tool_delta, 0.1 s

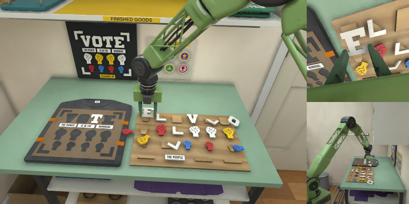R -12 588 678, 0 100 0, 100 0 -5, 49. Base. Camera 648, 1 61 80, 100 -2 0

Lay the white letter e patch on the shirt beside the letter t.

R495450500501500500499 B500500500
